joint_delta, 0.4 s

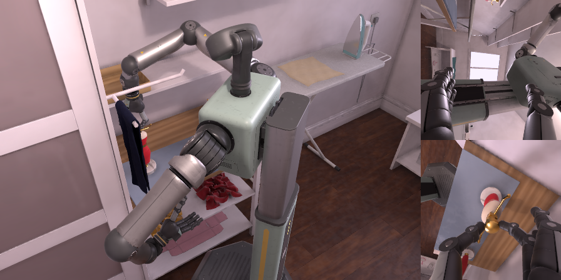R joints 111 15 -115 87 -72 21 161, 572 -74 1021, 0 -1 -100, 100 -1 0, 23, tips 0 -19 144, 23 78 145, 0 21 146, -23 85 143. L joints 40 57 -114 91 0 81 -155, 195 140 865, -32 -90 30, 19 26 95, 126, tips 0 76 145, 23 -74 147, 0 -74 147, -23 -74 147. Torso joints 767. Base. Camera -319 948 2004, 35 -69 -63, -90 -44 -2

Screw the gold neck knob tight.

R503500494503507503452514t500491501i500513493m500506500r500509494 Lt500500500 B500500500
